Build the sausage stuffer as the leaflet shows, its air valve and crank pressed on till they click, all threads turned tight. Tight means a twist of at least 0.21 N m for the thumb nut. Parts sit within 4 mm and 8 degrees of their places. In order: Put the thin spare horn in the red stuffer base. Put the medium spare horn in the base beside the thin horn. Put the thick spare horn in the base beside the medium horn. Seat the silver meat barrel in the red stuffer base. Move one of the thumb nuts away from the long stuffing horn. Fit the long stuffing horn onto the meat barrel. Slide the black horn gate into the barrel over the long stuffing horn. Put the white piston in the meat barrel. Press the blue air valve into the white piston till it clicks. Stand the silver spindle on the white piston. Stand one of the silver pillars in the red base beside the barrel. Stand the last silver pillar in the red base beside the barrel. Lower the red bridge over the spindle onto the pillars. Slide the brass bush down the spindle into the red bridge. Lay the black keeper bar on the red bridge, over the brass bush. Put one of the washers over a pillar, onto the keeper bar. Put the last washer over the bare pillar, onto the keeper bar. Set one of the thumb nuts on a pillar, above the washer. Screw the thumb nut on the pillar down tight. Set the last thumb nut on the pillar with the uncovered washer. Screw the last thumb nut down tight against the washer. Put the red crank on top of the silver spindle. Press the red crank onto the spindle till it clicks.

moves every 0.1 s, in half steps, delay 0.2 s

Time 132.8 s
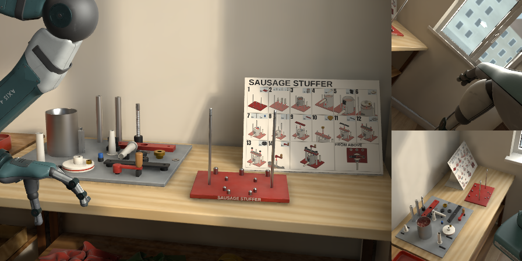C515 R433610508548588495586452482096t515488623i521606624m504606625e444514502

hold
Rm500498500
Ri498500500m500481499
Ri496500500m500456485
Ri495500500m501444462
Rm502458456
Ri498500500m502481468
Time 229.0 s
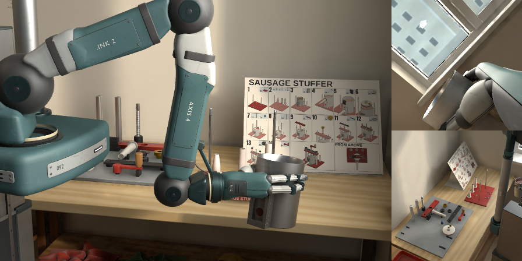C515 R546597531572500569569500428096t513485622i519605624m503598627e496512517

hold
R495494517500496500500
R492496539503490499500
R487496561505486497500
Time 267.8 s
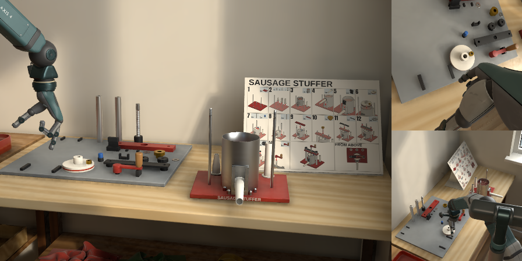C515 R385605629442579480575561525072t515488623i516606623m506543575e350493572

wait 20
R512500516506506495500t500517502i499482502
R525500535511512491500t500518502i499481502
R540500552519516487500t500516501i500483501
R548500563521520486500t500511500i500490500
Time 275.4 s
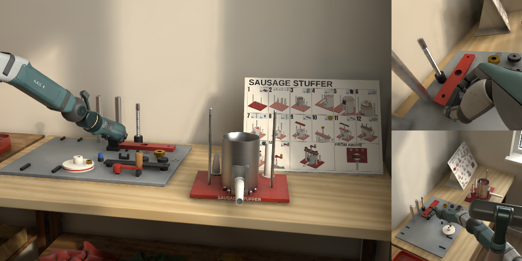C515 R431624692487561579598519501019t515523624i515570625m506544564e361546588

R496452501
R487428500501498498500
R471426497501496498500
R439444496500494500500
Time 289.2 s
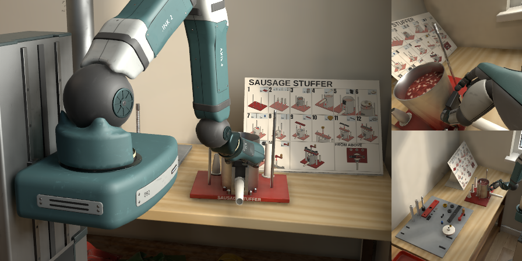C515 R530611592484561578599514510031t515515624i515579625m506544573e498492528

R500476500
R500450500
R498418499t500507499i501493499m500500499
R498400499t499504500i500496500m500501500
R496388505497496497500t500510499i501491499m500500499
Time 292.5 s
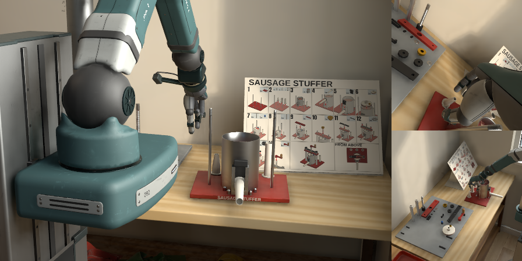C515 R499595621500600499528501596026t515518624i515575625m506543575e477484530

hold
hold
hold
hold
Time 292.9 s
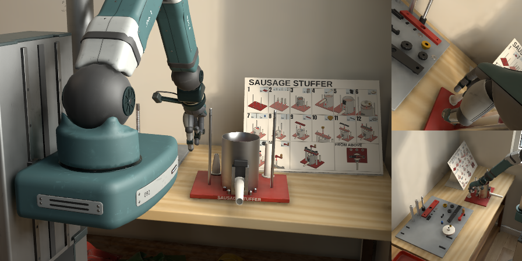C515 R499607621500600500527500596026t515518624i515575625m506543575e478489534

R500500500
B495500500
B485500500
B473500500
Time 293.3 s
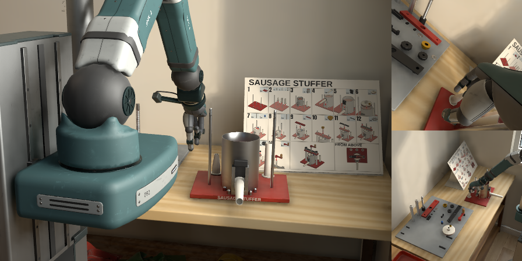C515 R499607621500600500528500596026t515518624i515575625m506543575e478489534

B463500500
B454500500
B445500500
B438500500
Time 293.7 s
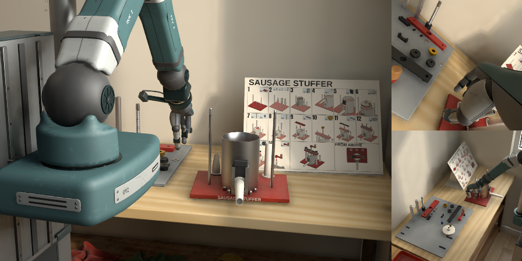C515 R487607624500600500528500596026t515518624i515575625m506543575e469489537

B432500500
B429500500
B428500500
B429500500
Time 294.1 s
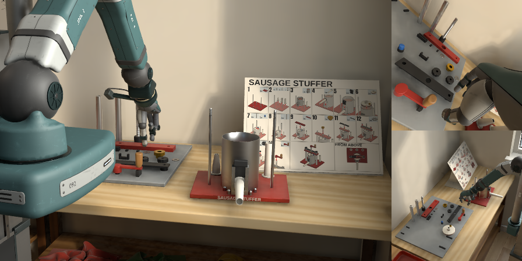C515 R463607631500600500528500596026t515518624i515575625m506543575e446489544

B431500500
B435500500
B440500500
B448500500
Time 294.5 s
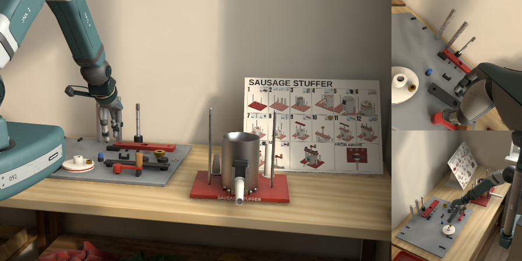C515 R435607639500600500528500596026t515518624i515575625m506543575e418489552

B456500500
B466500500
B477500500
B488500500
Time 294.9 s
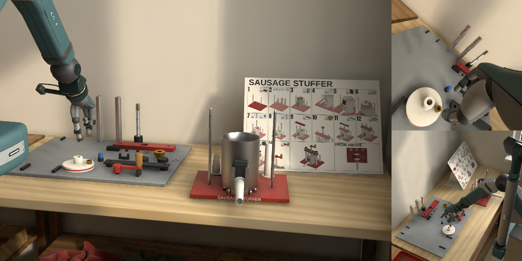C515 R415607644500600500528500596026t515518624i515575625m506543575e397489558

hold
hold
hold
hold
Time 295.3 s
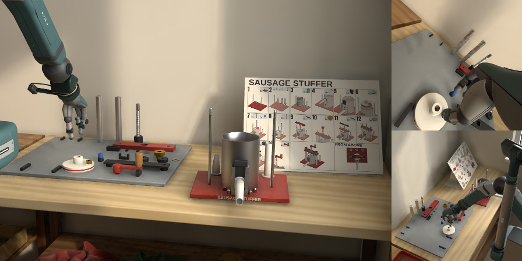C515 R411607646500600500528500596026t515518624i515575625m506543575e391489559

R500520500
R504542499
R504552499
R503546499
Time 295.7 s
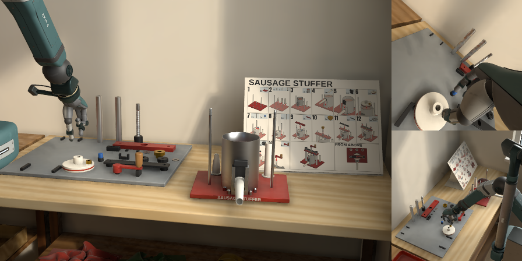C515 R411608646500600500528500596026t515518624i515575625m506543575e391490560

R501528498
hold
hold
R500500500
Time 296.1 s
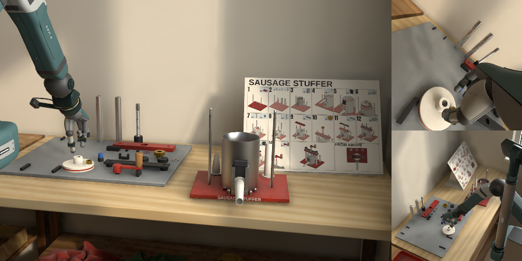C515 R412617645500600500528500596026t515518624i515575625m506543575e392495564

R500504500
R500520500
R498538499
R498544499
R498538499
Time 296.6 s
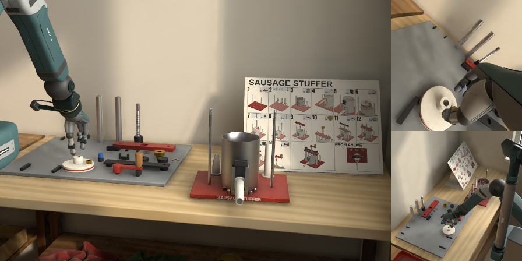C515 R412619645500600500528500596026t515518624i515575625m506543575e393496565

R500522500
hold
hold
Rt500504501i500496501
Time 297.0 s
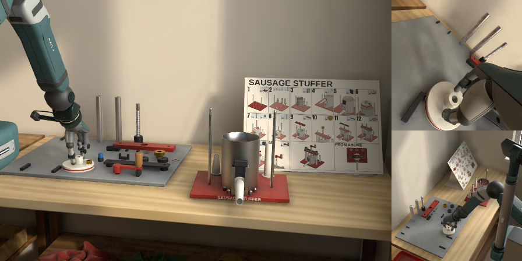C515 R412626646500600500528500596026t515518624i515575625m506543575e393501568

hold
Rt500505500i500496500
Rt500505500i500494500
Rt500505500i500494500
Rt500504500
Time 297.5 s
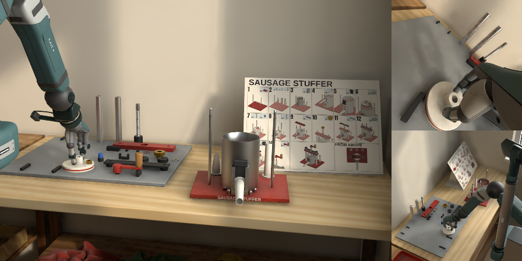C515 R412626646500600500528500596021t515522625i515572626m506543575e393501568

Rt500505500i500494500
Rt500500499i500494500
Rt500499500i500494500
Rt500510498i501490497m500500498
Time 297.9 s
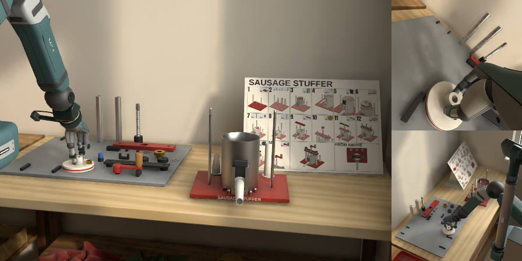C515 R412626645500600500528500596014t515526625i515566626m506543575e393501568

Rt502522494i503483493m500500497
Rt502523493i503483493m500500497
Rt501517496i502488496m500500497
Ri502487496m500500497
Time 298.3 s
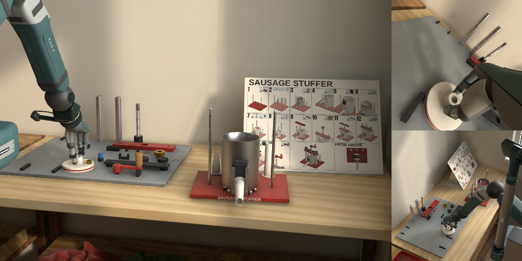C515 R412626646500600500528500596012t515526625i515562625m506544573e393501568

Rt502515496m500500497
Rm500500497
hold
R500496500m500500497
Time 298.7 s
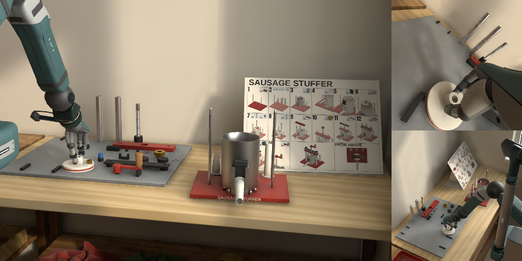C515 R412626646500600500528500596011t515528624i516563625m507544570e393501568

R501476498
R501448498m500500497
R500418500
R498398499t502516495i502485495m500501497
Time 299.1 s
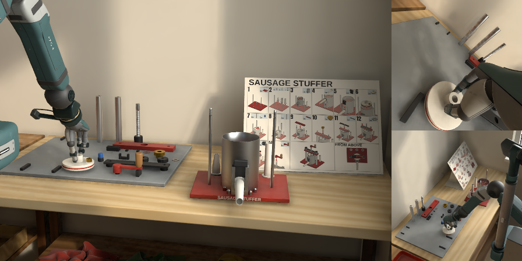C515 R412623645500600500528500596011t515528624i516563625m507544566e393500568

R498386499t502519495i502482494
R500382500t503521493i503480492
R500382500t503524492i504478491
R503384499t503526491i504475490
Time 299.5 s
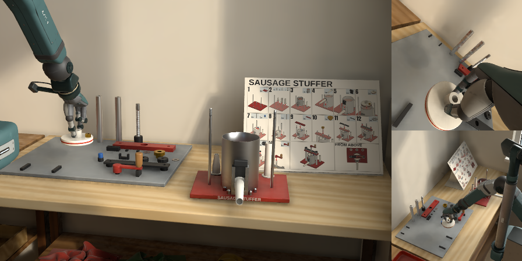C515 R412606646500600500528500596011t515528624i516563625m507545563e391488559

R508386500
R518388502500502500500t504526491
R539394504500506500500
R561408504499512502500
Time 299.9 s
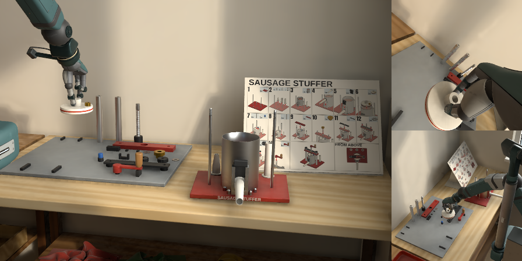C515 R413579646500600500528500596011t515528624i515563625m507545563e388478548

R587430504499516502500
R602454502498516499500
R612476497500518500500
R616488492500518500500
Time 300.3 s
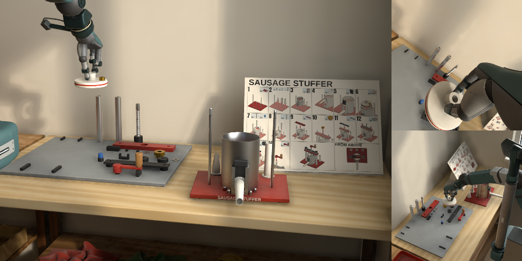C515 R426562646500600500536500593011t515528624i515563625m507545563e389475542

R617496486500518500500
R618498484501518498500
R617500480501518498500
R617498473500518500500
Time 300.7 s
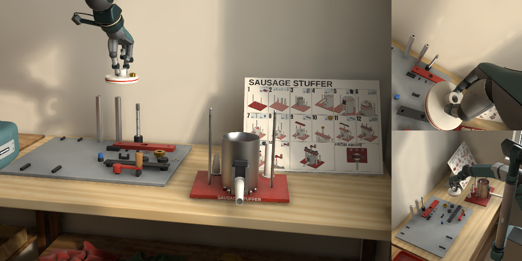C515 R446560645500600499547501588011t515528624i516563625m507545563e397478544

R616498469500520500500
R615498467503518499500
R612500462501518498500
R612500457501518498500
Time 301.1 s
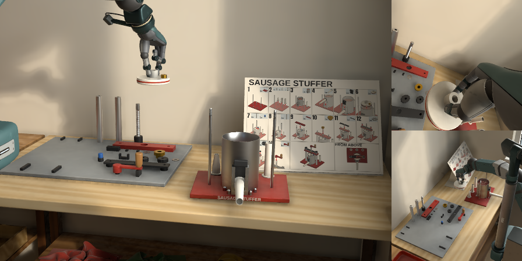C515 R472560640499600499559501580011t515528624i516563625m507545563e407483545

R608498454501518498500
R608498450500518500500
R606500447500518500500
R603504444501516498500
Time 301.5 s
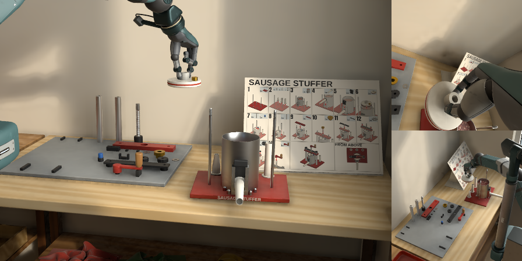C515 R494560631500600500569500572011t515528624i516563625m507545563e416489545

R602512442501516498500
R597522438501516498500
R590540440500516500500
R578558445500514500500
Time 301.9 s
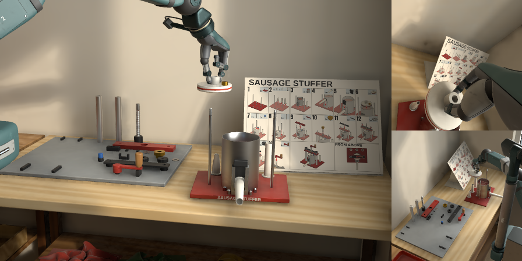C515 R515561620500600500577500564011t515528624i516563625m507545563e426496543

R560580456501510498500
R541592469501506498500
R520586481
R509566492
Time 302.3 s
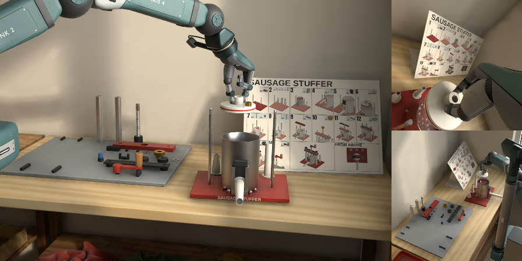C515 R529575610500600500582500557011t515528624i516563625m507545563e435506542

R501536496
hold
hold
hold
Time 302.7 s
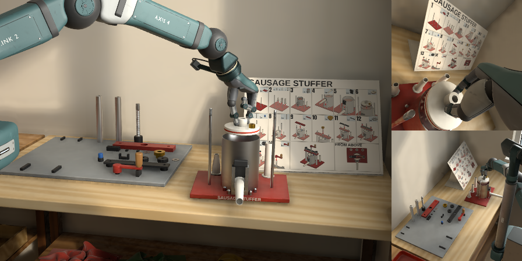C515 R531587609500600500583500556011t515528624i516563625m507545563e438511542

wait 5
R499510497
R499520497
R501524498
R502520501
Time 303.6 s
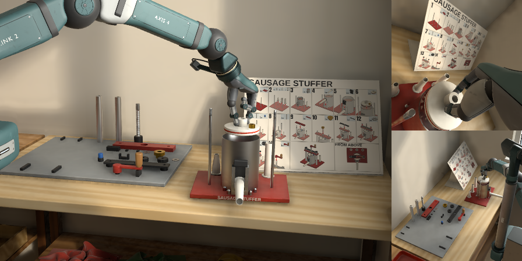C515 R531587609500600500583500556011t515528624i516563625m507545563e438511542

R500512500
hold
hold
hold
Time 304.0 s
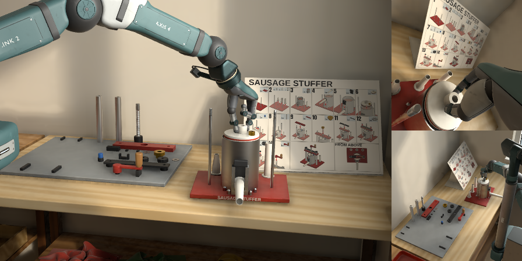C515 R531591609500600500583500556011t515528624i516563625m507545563e439513542

R501514498
R501528498
R500532500
R500522500
R498512499
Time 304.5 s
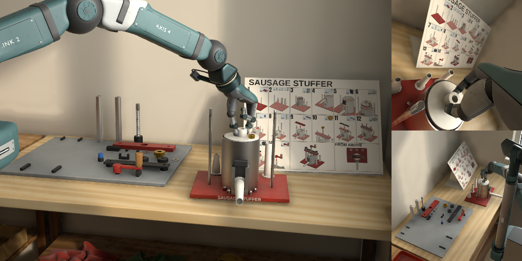C515 R531595608500600500583500556011t515528624i516563625m507545563e439514543

hold
hold
Rt503520494i503482494
Rt501507498i501494498
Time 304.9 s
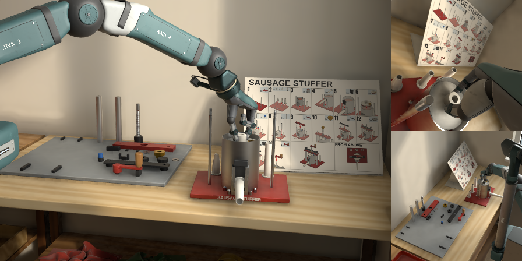C515 R531598608500600500583500556012t515528624i516564625m507545563e440515543

Rt500499500i500501500
Rt500497500i500503500
Rt500495500i500504500
Rt500491500i499509500m500499505
Rt500494500m500498507
Rm500498508
Ri500501500m500500506
Rt500501500m500501504
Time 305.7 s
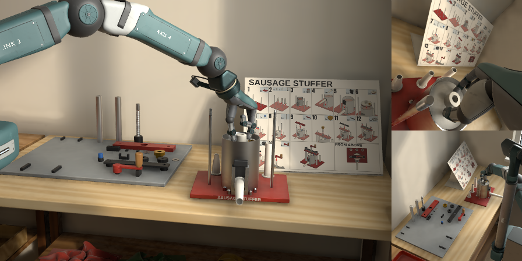C515 R531598608500600500583500556021t515521624i515571626m507544565e440515543

Rm499501503
hold
hold
R501482498500500500500t500488500i500511500
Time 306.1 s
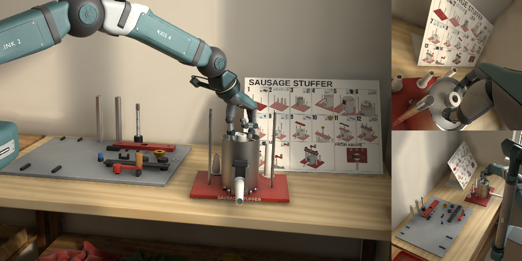C515 R531598608500600500583500556023t515520624i515574626m506543574e440515543

R499464497t500476500i500523500
R498468493499498497500t500474500i500526500
R495484488497496497500
R495498484495494496500
R495498484495494496500
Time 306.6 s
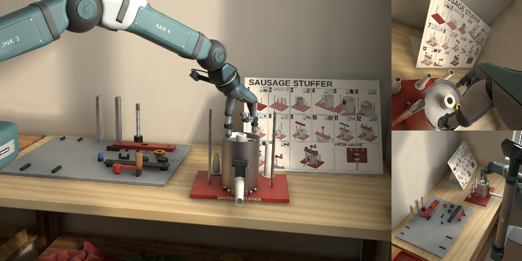C515 R531593608501600499583500556054t515500625i515594626m506544574e439513542

R494500486497494497500
R494500486497494497500
R494500486495494496500
R493500483495494496500
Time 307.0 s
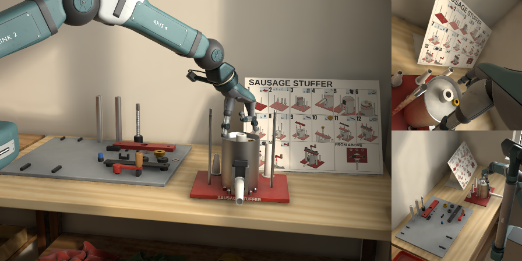C515 R529593605503600497580499560065t515492624i515601625m506544574e438509541

R494500486497494497500
R494498486497494495500
R494500486495494496500
R494500486495494496500
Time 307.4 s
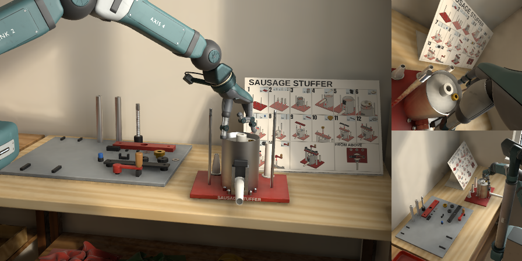C515 R528593602506600494578499563065t515492624i515601625m506544574e437506540

R494500486495494496500
R492500485495494496500
R494500486497494497500
R494500486497494497500
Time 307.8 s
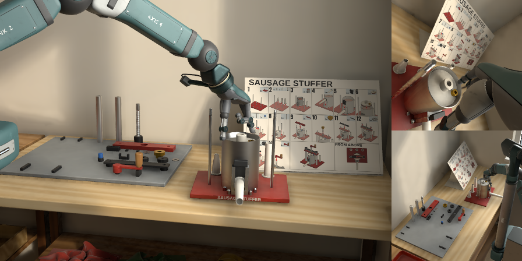C515 R527593599509599491575499567065t515492624i515601625m506544574e436503538

R494500486495494496500
R492500485495494496500
R494500486497494497500
R494500486497494497500
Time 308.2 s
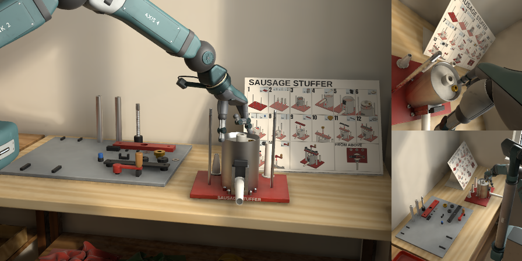C515 R526593596512599489572499570065t515492624i515601625m506544574e435501537

R494500486495494496500
R492500485495494496500
R492500485495494496500
R494500486497494497500
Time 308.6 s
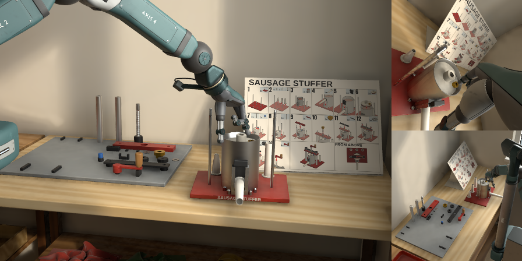C515 R525593593515598487569499572065t515492624i515601625m506544574e433499536

R493500487497494497500
R493500487497494497500
hold
R499500496
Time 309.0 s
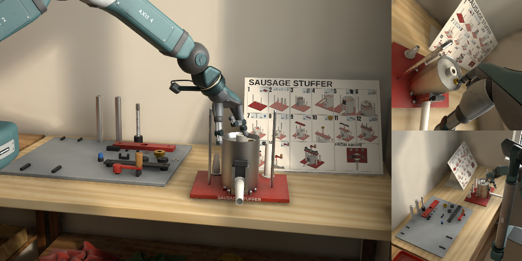C515 R523593590519597484565500576065t515492624i515601625m506544574e432496535

R501500498500500500500
hold
R500502500
R500514500
R500526500
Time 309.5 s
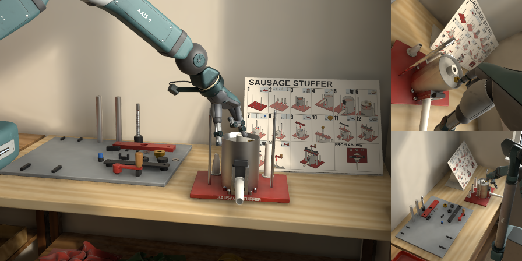C515 R523593589520597483564500577065t515492624i515601625m506544574e432496534

R508528502
R517522507
R525510514
R526504517
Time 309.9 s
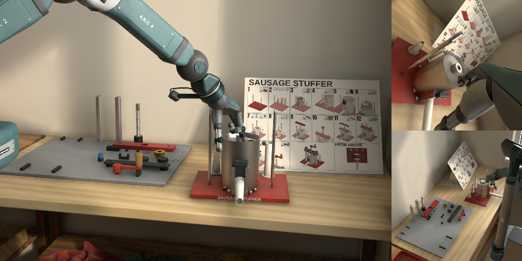C515 R523597589520597483564500577065t515492624i515601625m506544574e433498535

R522500517
R514500515
R507498511
hold
